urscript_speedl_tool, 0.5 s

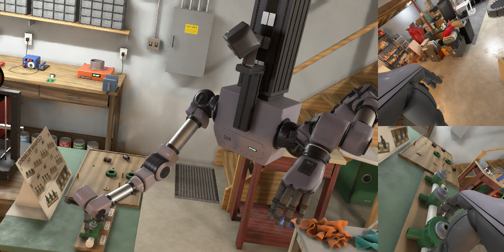R -235 1064 1472, 0 100 -1, 31 1 95, 68, tips 15 5 124, 24 88 126, 5 88 125, -11 40 66, -27 38 59. L 322 513 880, 0 100 0, 63 0 78, 96, tips 15 12 123, 26 -105 124, 5 -106 125, -16 -106 122, -40 -102 103. Base. Camera 1148, 6 36 93, 99 -16 0

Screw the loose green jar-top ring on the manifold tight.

speedl(in_tool([-0.002, 0.000, -0.001, -0.01, 0.00, -1.90]), a=5) # right
rq_move(100) # right
set_thumb([0.000, 0.014, 0.000]) # right
set_index([0.001, -0.011, 0.000]) # right
set_middle([0.000, -0.012, 0.000]) # right
set_ring([0.000, 0.000, 0.000]) # right
set_little([0.000, 0.000, 0.000]) # right
speedl(in_tool([0.000, 0.000, 0.000, 0.00, 0.00, 0.00]), a=5) # left
rq_move(0) # left
set_thumb([0.000, 0.000, 0.000]) # left
set_index([0.000, 0.000, 0.000]) # left
set_middle([0.000, 0.000, 0.000]) # left
set_ring([0.000, 0.000, 0.000]) # left
set_little([0.000, 0.000, 0.000]) # left
set_base([0.000, 0.000, 0.000])
